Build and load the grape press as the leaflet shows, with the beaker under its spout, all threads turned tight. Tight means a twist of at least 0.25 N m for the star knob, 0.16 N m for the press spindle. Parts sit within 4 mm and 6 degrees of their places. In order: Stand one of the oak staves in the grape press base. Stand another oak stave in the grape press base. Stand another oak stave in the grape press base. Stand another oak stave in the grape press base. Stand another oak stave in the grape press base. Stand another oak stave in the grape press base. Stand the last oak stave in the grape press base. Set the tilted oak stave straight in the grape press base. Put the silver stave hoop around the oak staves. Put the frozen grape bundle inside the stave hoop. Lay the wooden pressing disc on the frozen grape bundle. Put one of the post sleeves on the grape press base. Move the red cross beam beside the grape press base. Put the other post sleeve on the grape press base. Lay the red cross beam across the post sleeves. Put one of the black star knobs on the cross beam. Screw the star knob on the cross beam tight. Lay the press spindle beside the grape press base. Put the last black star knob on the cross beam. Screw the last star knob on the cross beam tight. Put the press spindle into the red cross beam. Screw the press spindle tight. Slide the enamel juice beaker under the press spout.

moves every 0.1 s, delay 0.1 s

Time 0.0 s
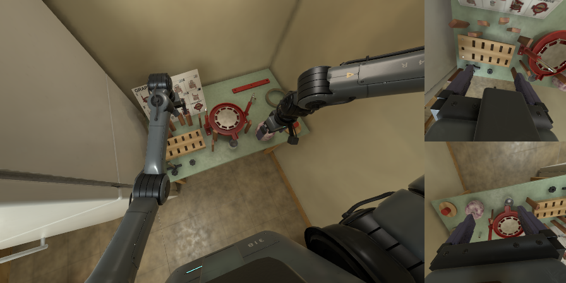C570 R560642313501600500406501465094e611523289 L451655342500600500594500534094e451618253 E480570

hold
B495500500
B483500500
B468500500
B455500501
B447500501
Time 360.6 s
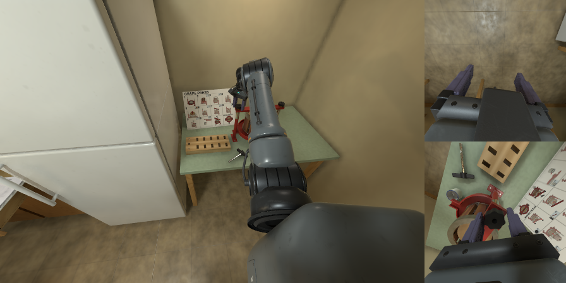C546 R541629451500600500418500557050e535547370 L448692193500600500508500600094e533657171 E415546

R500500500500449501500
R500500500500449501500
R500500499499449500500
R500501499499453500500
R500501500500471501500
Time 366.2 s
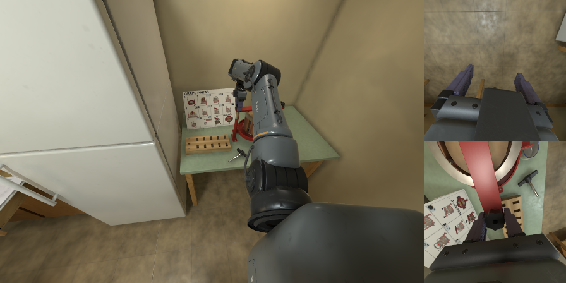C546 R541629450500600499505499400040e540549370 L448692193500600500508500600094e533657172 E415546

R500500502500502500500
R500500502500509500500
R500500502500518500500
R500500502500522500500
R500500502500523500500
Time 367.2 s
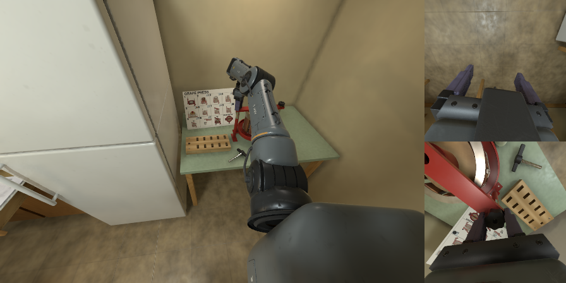C546 R541629450500600500447499416040e537554372 L448692193500600500508500600094e533657172 E415546

hold
hold
R501500501499510500500
R501500501499520500500
R501500501500523500500
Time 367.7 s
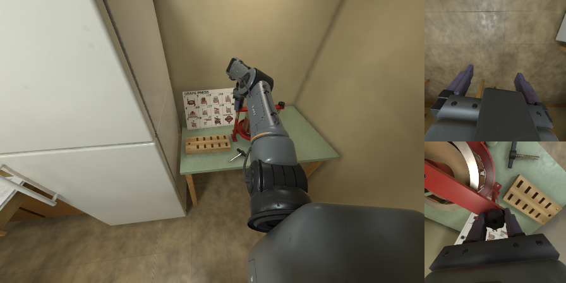C546 R541629450500600499432499426040e536556372 L448692193500600500508500600094e533657172 E415546

R501500501500523500500
R501500501500524500500
R501500501500524499500
R501500501500523499500
R501500501500521499500
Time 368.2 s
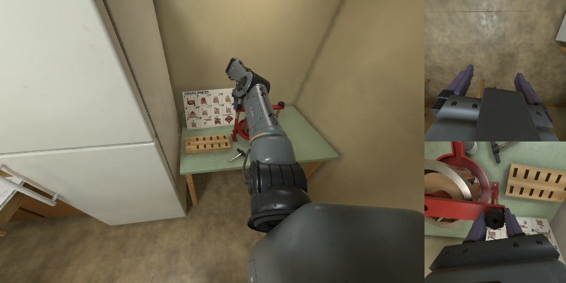C546 R541629451499600499407499462040e534559373 L448692193500600500508500600094e533657172 E415546

R501500501500514499500
hold
hold
R500500501500509500500
R500500501500519500500
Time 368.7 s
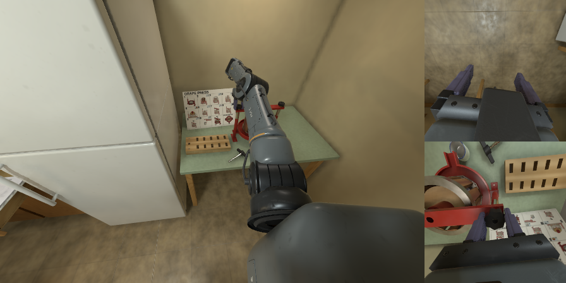C546 R541629451499600500402499480040e534560373 L448692193500600500508500600094e533657172 E415546

R500500500500523499500
R500500500499524499500
R500500500499523499500
R500500500500523499500
R500500500500523499500
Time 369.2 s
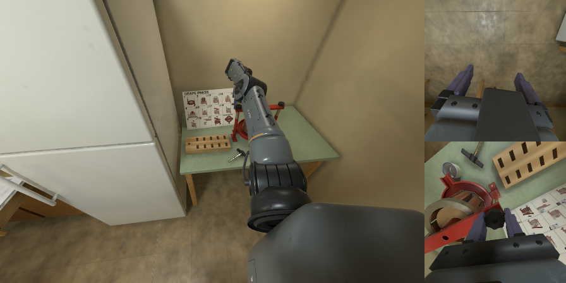C546 R541629451499600499403500522040e533561373 L448692193500600500508500600094e533657172 E415546

R500500500500521499500
R499500501500513500500
hold
hold
hold
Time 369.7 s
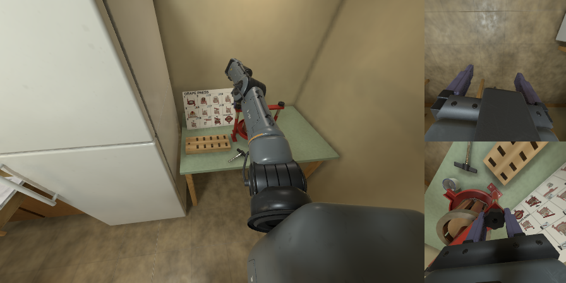C546 R541629451499600500411500546040e532562373 L448692193500600500508500600094e533657172 E415546

R499500500500500500510
hold
hold
hold
hold
hold
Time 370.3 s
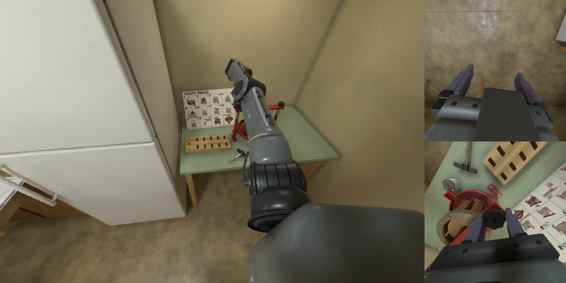C546 R541629451499600500411500546050e532562373 L448692193500600500508500600094e533657171 E415546

hold
hold
R500500501500477500500
R500500501500454500500
R500500500500447500500
R500500500500447500500
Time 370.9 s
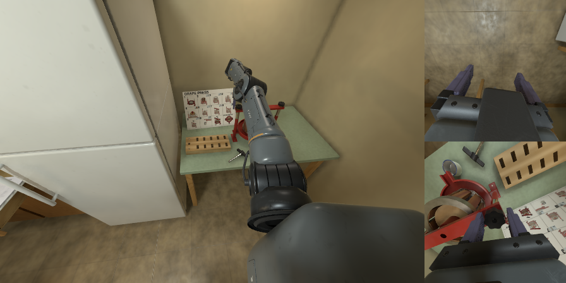C546 R541629451500600499400500504050e533561373 L448692193500600500508500600094e533657171 E415546

R500500500500446501500
R500500500500446501500
R500500500501446500500
R500500500501447500500
R500500500500446501500
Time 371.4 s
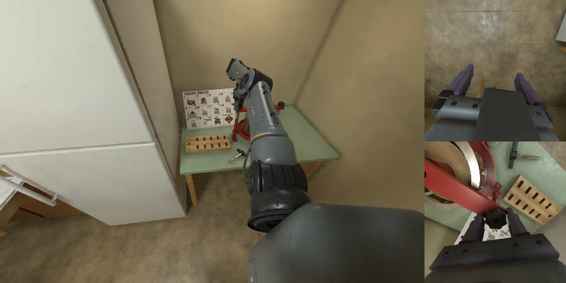C546 R541629451500600500445500417050e536556372 L448692193500600500508500600094e533657172 E415546

R500500500500446500500
R500500500500446501500
R500500500500447501500
R500500500501447501500
R500499500501450501500
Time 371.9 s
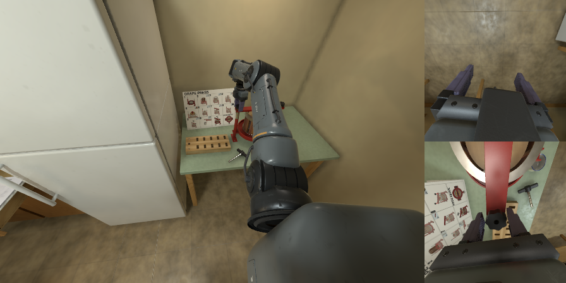C546 R541630450500600499542499409051e539549370 L448692193500600500508500600094e533657172 E415546

R500498502501469500500
hold
R504498507502497499500
hold
R504498507502494499490
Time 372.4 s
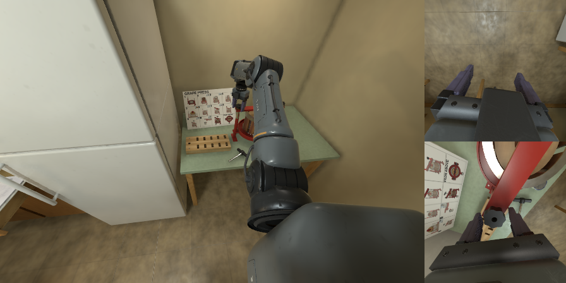C546 R540630449499600497571499430057e540545369 L448692193500600500508500600094e534657172 E415546

R504498508503475499500
R504498508503458500500
R505498511504465500490
R504497517506483500483
hold
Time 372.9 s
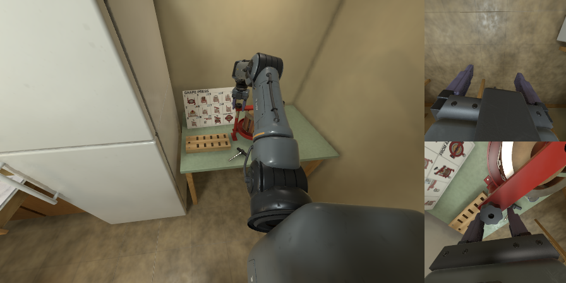C546 R540630446500600493592498462051e539542369 L448692192500600500508501600094e534657172 E415546

hold
hold
hold
hold
hold
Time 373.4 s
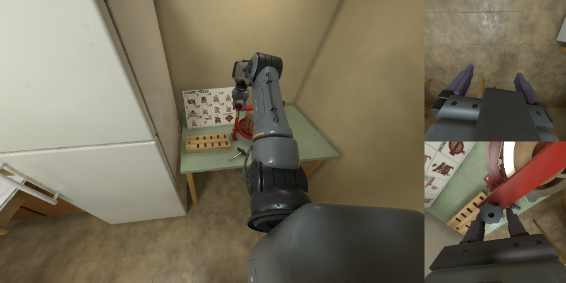C546 R540630446500600492593497463047e539542369 L448692192500600499508501600094e534657172 E415546

hold
hold
hold
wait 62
R502496512506499500500
R499495504504500500510
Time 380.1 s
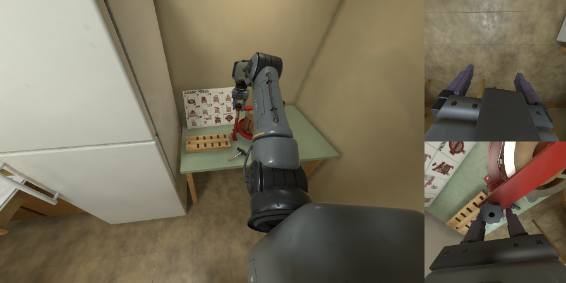C546 R540630446500600492593497464045e539541368 L448692192500600499508501600094e534657172 E415546

R500491503
R502486505504499500500
R503482506505499500500
R502483505505499500500
R501491502
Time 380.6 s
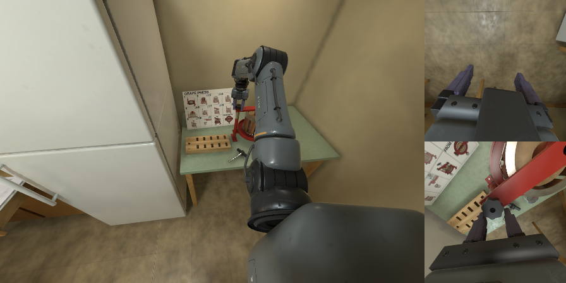C546 R539626445500600496594499465047e540537366 L448692193500600500508500600094e533657172 E415546

hold
hold
hold
hold
R500496503501495500500
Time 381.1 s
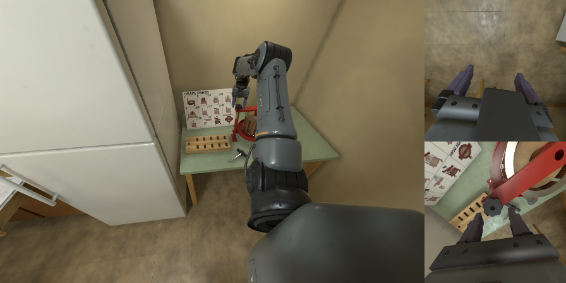C546 R540624446500600499594500466056e541535365 L448692193500600500508500600094e533657171 E415546

R501493505501489500500
R502494507501485500500
R503497508500484500500
R503499508500486501500
R502500507500488501500
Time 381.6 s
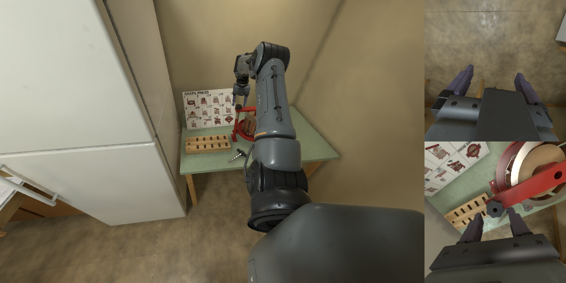C546 R540622448500600500599500486056e539535365 L448692193500600500508500600094e533657171 E415546

R501500505500491500500
R501500503500492500500
R501500502501478500500
R500500500501462500500
R500500500500455500500
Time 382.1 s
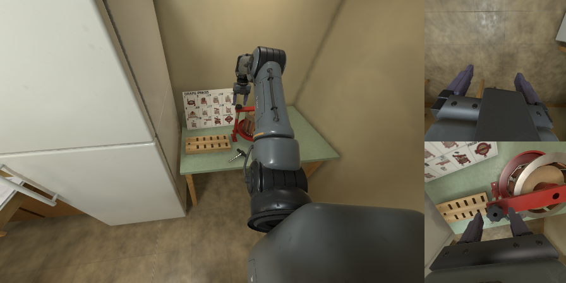C546 R541622451500600500599500513056e539537366 L448692193500600500508500600094e533657171 E415546

R500500500500454500500
R500500500500454500500
R500500500500454501500
R500500500500454501500
R501500499500457500500
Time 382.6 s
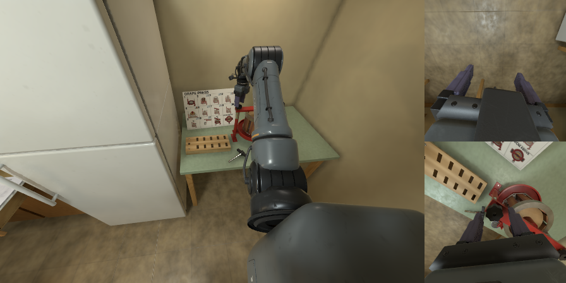C546 R541621451500600500554500584056e537537366 L448692193500600500508500600094e533657171 E415546

R500500500500474500500
R500502500500491500500
R500508500
R500515500
R500517500
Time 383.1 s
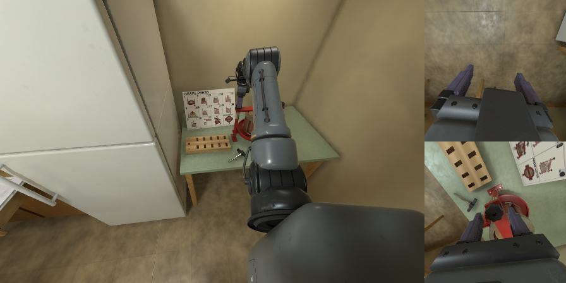C546 R541623451500600500515500599056e536538366 L448692193500600500508500600094e533657171 E415546

R500514500
R500507500
R500502500
hold
R500500500500500500480
hold
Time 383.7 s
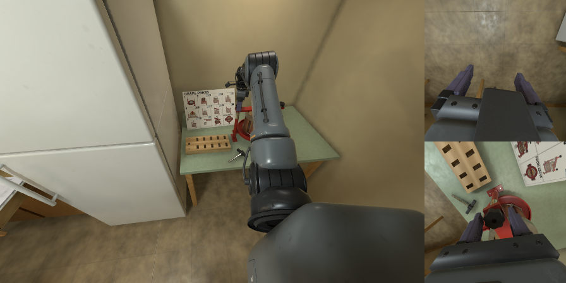C546 R541629451500600500515500599056e536541367 L448692193500600500508500600094e533657171 E415546

hold
hold
hold
hold
R500500502501500500493
R500500502501500500504
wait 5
R500500502501510500500
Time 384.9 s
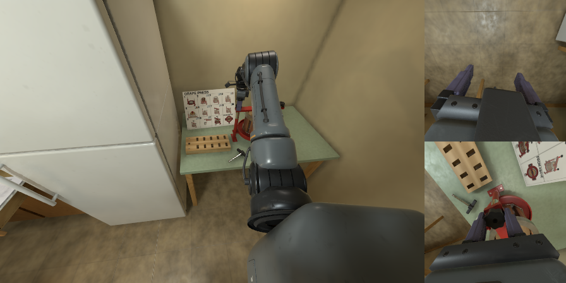C546 R541629450500600500515500599041e536540367 L448692193500600500508500600094e533657172 E415546

R500500502501520500500
R500500502501523500500
R500500502501523500500
R500500502501524500500
R500500502501524500500
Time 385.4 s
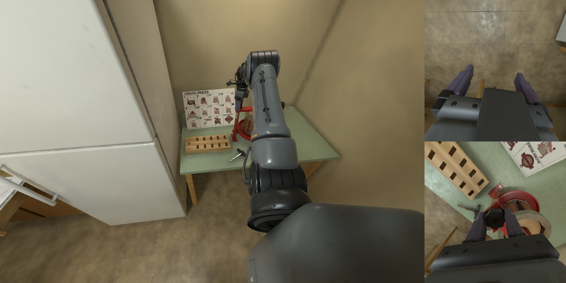C546 R541629450500600500545501589041e536540367 L448692193500600500508500600094e533657172 E415546

R500500502501523500500
R500500502501522500500
R500500503501514500500
hold
hold
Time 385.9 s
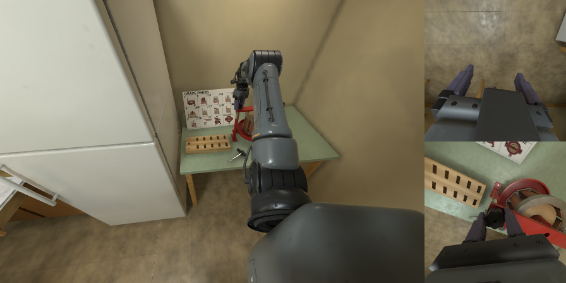C546 R541629450499600500575501566041e537539367 L448692193500600500508500600094e533657172 E415546

hold
R500500503500510500500
R500500503500520500500
R500500503501523500500
R500500503501523500500
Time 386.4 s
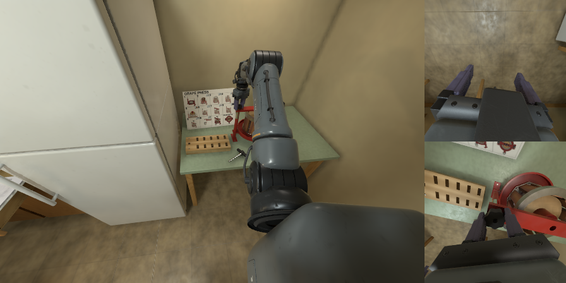C546 R541629450499600500586501550041e538539367 L448692193500600500508500600094e533657172 E415546

R500500503501523500500
R500500503501524500500
R500500503500524500500
R500500503500522499500
R500500503501514500500
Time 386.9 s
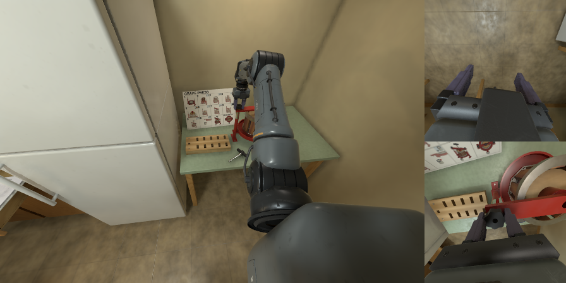C546 R541629450500600499600500507041e539540367 L448692193500600500508500600094e533657172 E415546

R500500502501506500500
hold
hold
R500500501500511500500
R500500501500521500500
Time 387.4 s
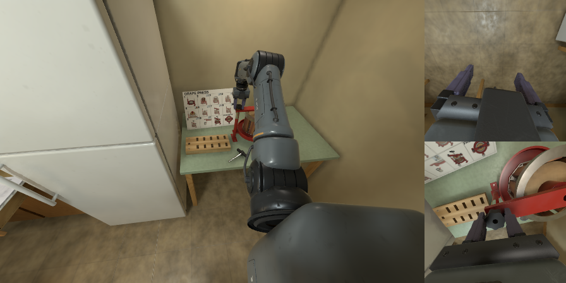C546 R541629451500600500600500501041e539540367 L448692193500600500508500600094e533657172 E415546

R500500501500524500500
R500500500500524500500
R500500500500524500500
R499500500500524500500
R499500500500525500500
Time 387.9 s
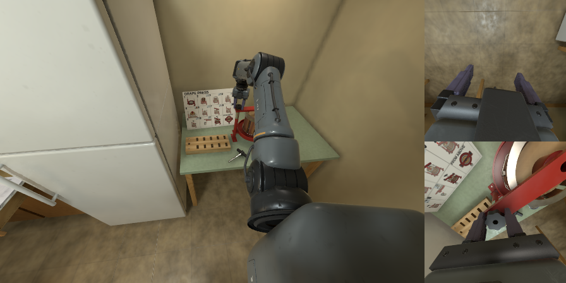C546 R541629451500600500591500459041e540542368 L448692193500600500508500600094e533657171 E415546

R499500500500523501500
R499500500500515501500
hold
hold
R499500500500510500500
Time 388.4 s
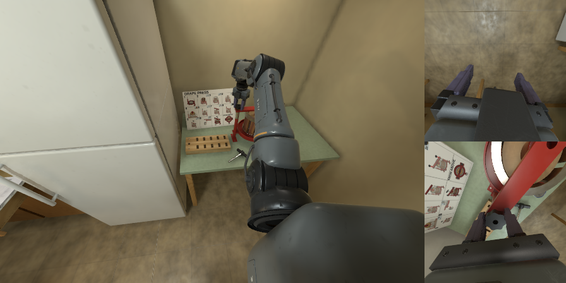C546 R541629451500600500578500437041e540544368 L448692193500600500508500600094e533657171 E415546

R499500500500520500500
R498500501500524501500
R499500501500524501500
R499500501500524501500
R498500501500524500500
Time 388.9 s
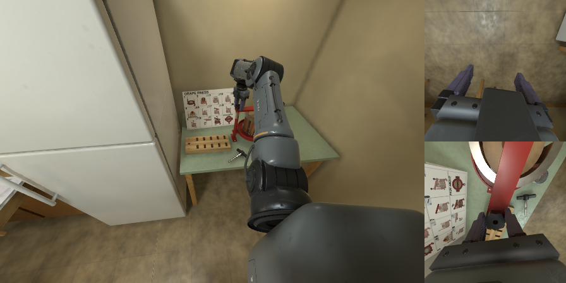C546 R542629451500600500551500414042e540546369 L448692193500600500508500600094e533657171 E415546

R498500501500524500500
R498500501500523501500
R497500501500515501500
hold
hold
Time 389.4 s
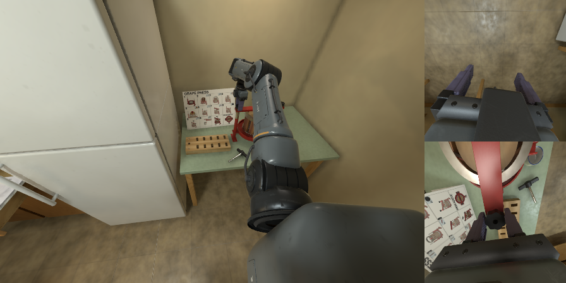C546 R541629450500600500519500402040e540549370 L448692193500600500508500600094e533657172 E415546

R498500502500510500500
R498500502500520500500
R498500502501524500500
R498500503501525500500
R499499503500524500500
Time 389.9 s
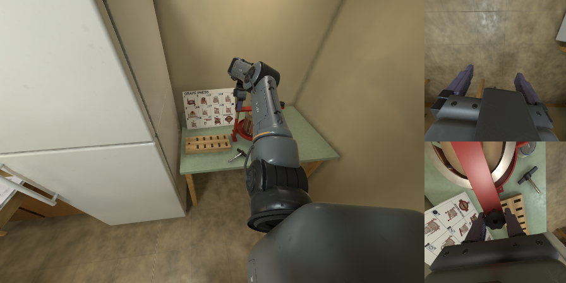C546 R541629450500600500492500400042e539550371 L448692193500600500508500600094e533657172 E415546

R500499503500524500500
R499499503500524500500
R500499503501522500500
R501499502501515500500
hold
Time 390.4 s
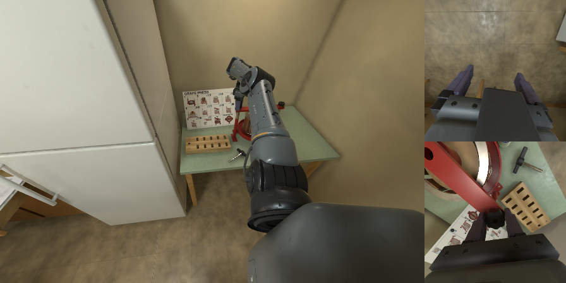C546 R541629450500600500453500412041e537554372 L448692193500600500508500600094e533657172 E415546

hold
hold
R501499503500501500515
hold
hold
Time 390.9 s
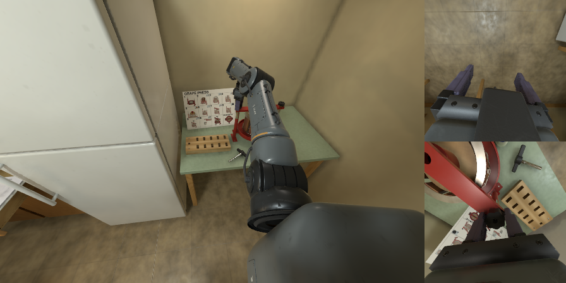C546 R541629450500600500451500413041e537555372 L448692193500600500508500600094e533657172 E415546

hold
hold
R500500501
hold
hold
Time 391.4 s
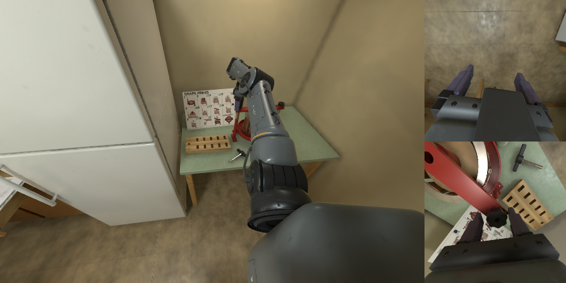C546 R541629451500600500451500413056e537555372 L448692193500600500508500600094e533657172 E415546

R499490500500499500500
R498471499500497500500
R496465497500493501494
R492476494499487502500
R488491492499482502500
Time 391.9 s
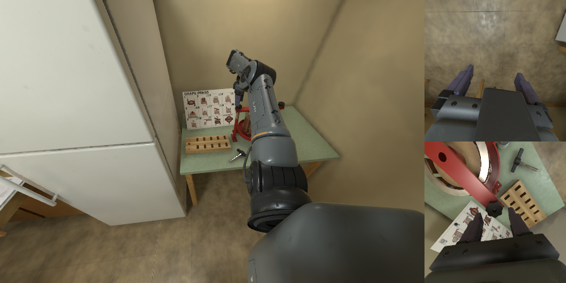C546 R540618450499600500458499409056e536549370 L448692193500600500508500600094e533657171 E415546

R487500491499481502500
R487504491499481502500
R488508492500481502500
R488509492500481502500
R488510491500481502500
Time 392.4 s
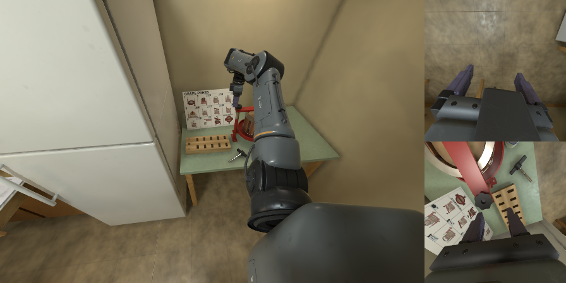C546 R533619445496600498493497400050e539542368 L448692193500600500508500600094e533657171 E415546

R487510491500481503500
R487509492500481503500
R488509492500481502500
R488510492500481503500
R488511492500482503500e503495497
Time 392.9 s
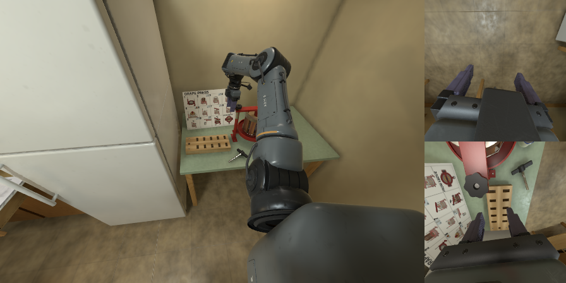C546 R526625441493600495530498405050e543540367 L448692193500600500508500600094e533657171 E415546

R488510491500482503500
R488509491501481503500
R488510492501481503500
R490510492501482503500
R491510492501482503500
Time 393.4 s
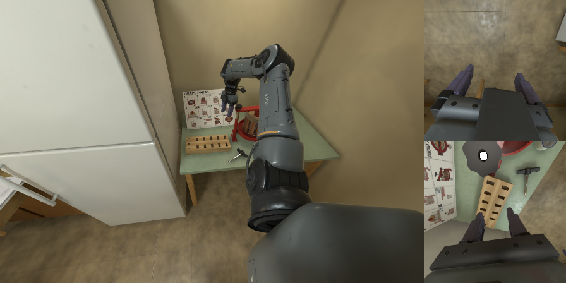C546 R519630436489599493561501421050e544538366 L448692193500600500508500600094e533657172 E415546

R492510492501481504500
R493510492501481504500
R494509492502482504500
R495509493502482503500
R496510493501481503500
